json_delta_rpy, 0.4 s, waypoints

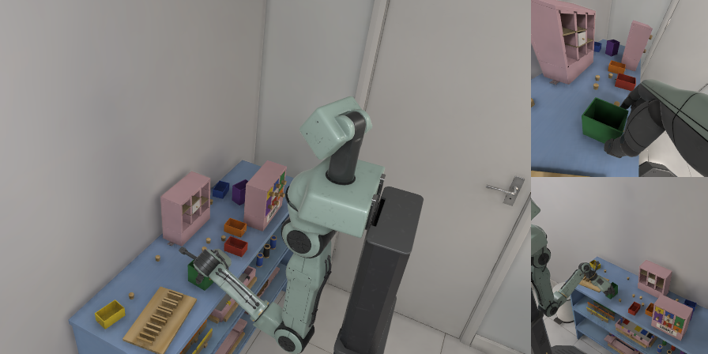R 468 -186 67, 34 -6 -94, -18 -98 0, 45, tips 19 12 149, 19 101 150, 8 52 90, -14 48 79. Base. Camera -113 918 1375, 27 -77 -57, -92 -38 8

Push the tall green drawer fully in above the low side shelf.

{"arm": {"position": {"x": -0.1, "y": 0.0, "z": -1.7}, "grip": 0.38, "thumb": {"thumb_x": 0.0, "thumb_y": 3.0, "thumb_z": 0.0}, "index": {"index_x": 0.0, "index_y": -1.5, "index_z": 0.0}, "middle": {"middle_x": 0.0, "middle_y": -0.1, "middle_z": -0.8}, "ring": {"ring_x": 0.0, "ring_y": -0.1, "ring_z": 0.2}}}
